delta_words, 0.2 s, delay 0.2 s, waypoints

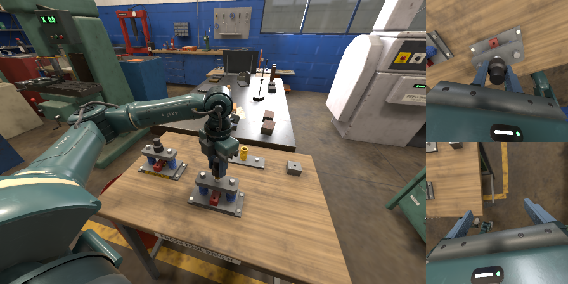R 437 247 106, 6 90 43, 99 0 -14, 110. L 13 342 348, 0 100 0, 64 0 -76, 36. Base. Camera 490, 0 57 82, 100 0 0

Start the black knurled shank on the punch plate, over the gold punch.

R right 0 ccw 1 L down 6 near 2 tipaway 0 close 10 B500500500
